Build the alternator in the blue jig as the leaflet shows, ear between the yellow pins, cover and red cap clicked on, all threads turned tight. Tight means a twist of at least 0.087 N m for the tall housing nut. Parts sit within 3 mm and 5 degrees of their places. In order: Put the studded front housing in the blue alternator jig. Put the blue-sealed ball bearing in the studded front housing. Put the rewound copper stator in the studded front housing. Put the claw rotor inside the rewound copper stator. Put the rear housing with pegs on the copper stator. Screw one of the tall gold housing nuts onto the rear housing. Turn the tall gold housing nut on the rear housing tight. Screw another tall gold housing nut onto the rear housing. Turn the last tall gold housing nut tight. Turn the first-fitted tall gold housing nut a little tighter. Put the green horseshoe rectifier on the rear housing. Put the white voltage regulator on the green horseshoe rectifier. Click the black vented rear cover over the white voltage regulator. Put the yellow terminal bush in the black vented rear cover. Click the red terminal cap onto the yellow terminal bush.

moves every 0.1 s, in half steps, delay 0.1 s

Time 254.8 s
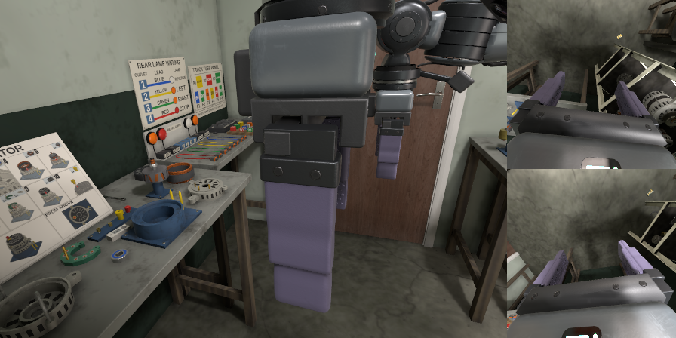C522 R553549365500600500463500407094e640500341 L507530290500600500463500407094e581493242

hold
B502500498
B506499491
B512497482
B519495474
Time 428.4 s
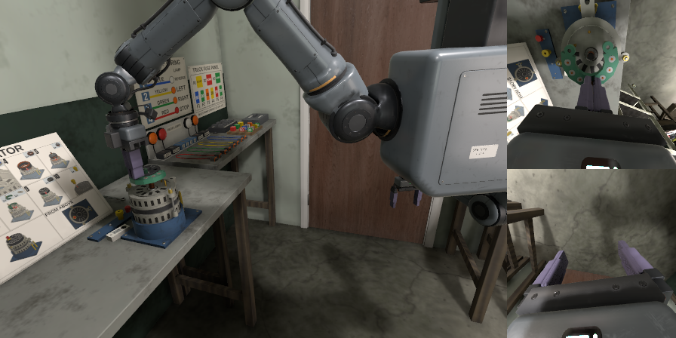C522 R653663516500600500400500495094e666614426 L420567413499600500580501440005e492467389

hold
hold
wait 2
L497504501
L497508501
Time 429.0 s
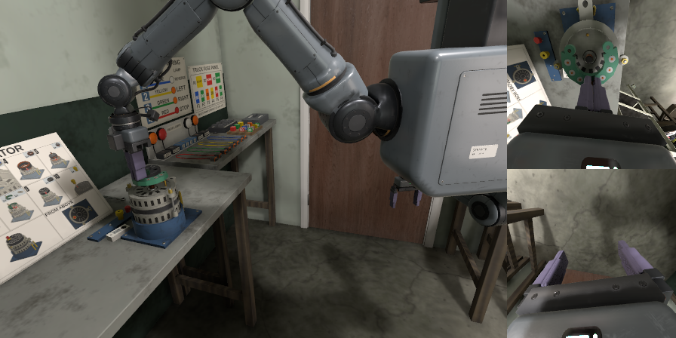C522 R652663516500600500400500495094e666614426 L420568414500600500580501440005e492467389

L498512499
L500514500
L500520500
L500522500
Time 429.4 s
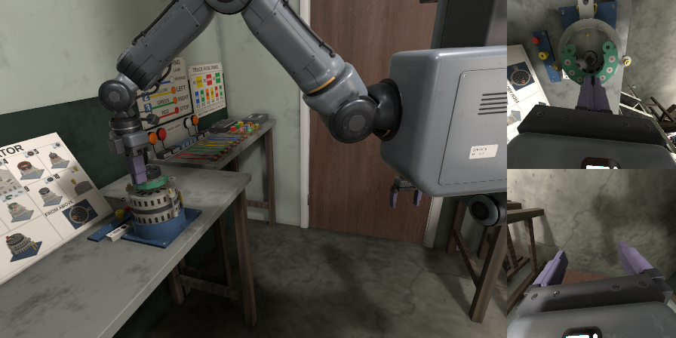C522 R652663516500600500400500495094e666614426 L420571414500600500580501440005e491468389

L500520500
L500516500
hold
L500502500
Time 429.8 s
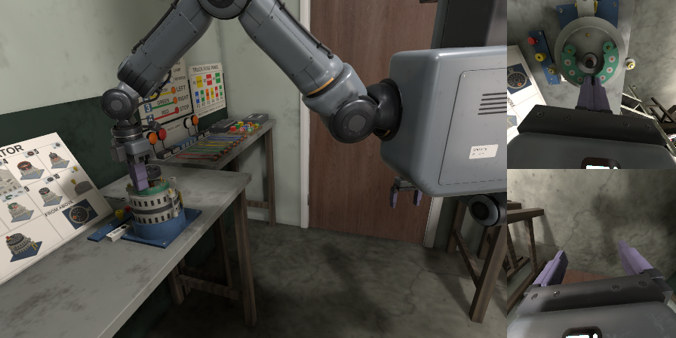C522 R652663516500600500400500495094e666614426 L420575414500600500580500440005e489470388

hold
hold
hold
L500502500500500500511
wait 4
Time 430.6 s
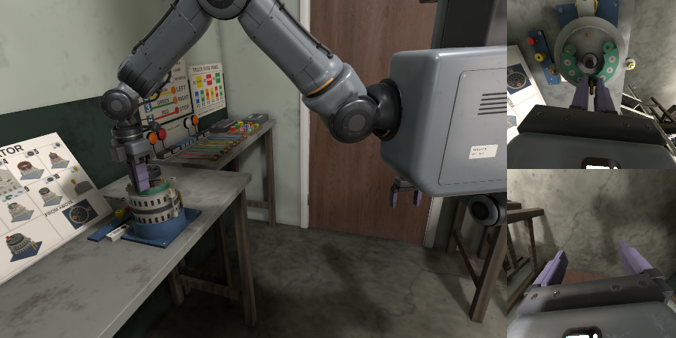C522 R652663516500600500400500495094e666614426 L420575414500600500580500440016e489470389

hold
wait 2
L500484500
L498468499500500500505
L489450498501498498500
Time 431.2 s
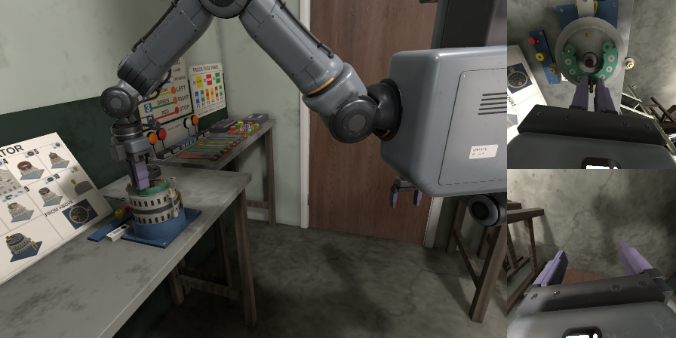C522 R653663516500600500400500495094e666614426 L420573414500600500580500440016e489470389

L478442498504496498523
L452456494509494494500
L429484489513494489513
L416512488516492489500
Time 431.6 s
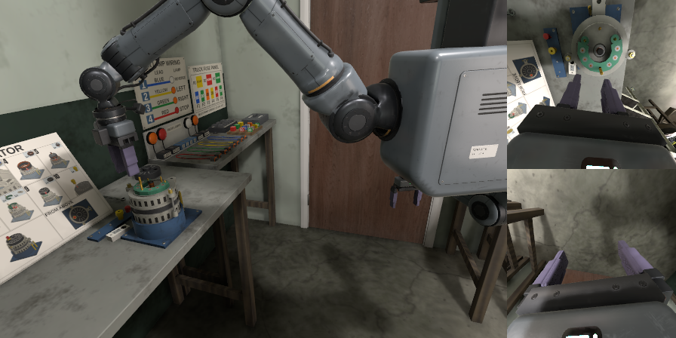C522 R653663516500600500400500495094e666614426 L412563413503600505582500443042e490469390

L413536489515490491500
L429562489512492491500
L450582493510494495500
L473596498
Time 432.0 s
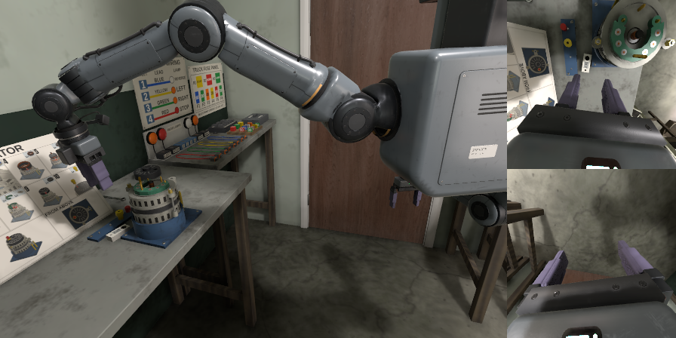C522 R652663516500600500400500495094e666614426 L395572410511598516586499448042e475487392

L491602499
L499596502
L499584502
L500558500
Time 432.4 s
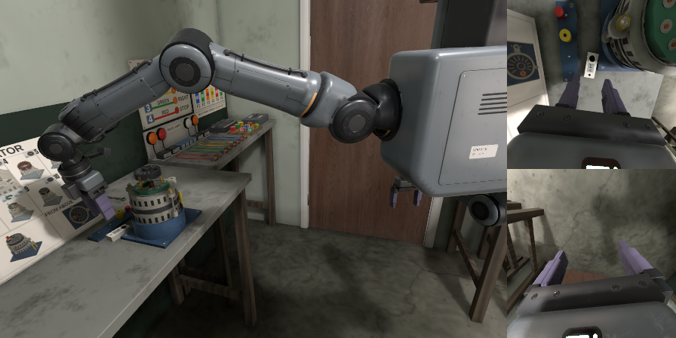C522 R653663516500600500400500495094e666614426 L393593410511598518586500449042e468500391

L500534500
L500516500
hold
hold
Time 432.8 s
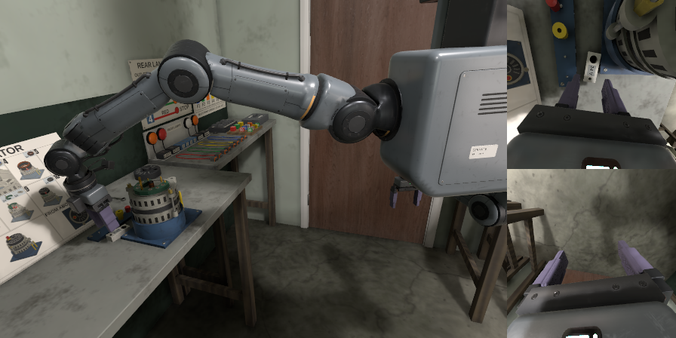C522 R652663516500600500400500495094e666614426 L393600410510598518586500449042e466505391

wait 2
L497506501
L495516501501500498500
L497528501
L498534499
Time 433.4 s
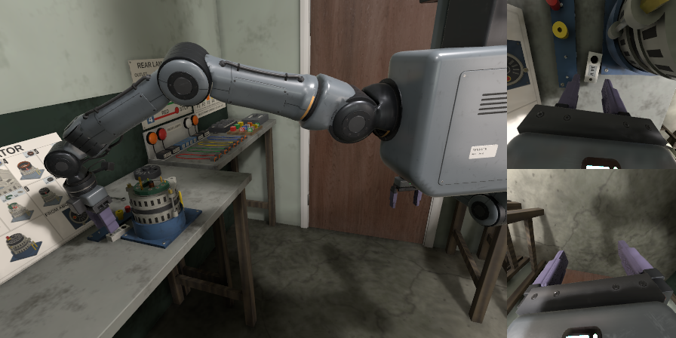C522 R652663516500600500400500495094e666614426 L392602410511598518586500449042e465507391

L500530500
L500518500
L500508500
hold
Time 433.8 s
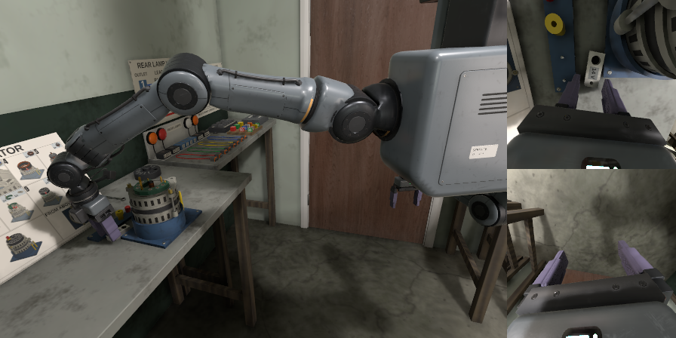C522 R653663516500600500400500495094e666614426 L392608410511598518586500449042e464511392

hold
L500500500500500500460
L500500500500500500460
L500500500500500500460
hold
L500500500500500500472
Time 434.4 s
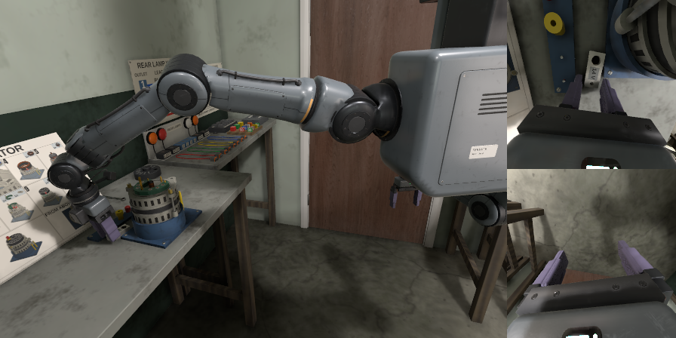C522 R652663516500600500400500495094e666614426 L392608410511598518586500449028e464511392

hold
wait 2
L500484500
L500464500
L498434499
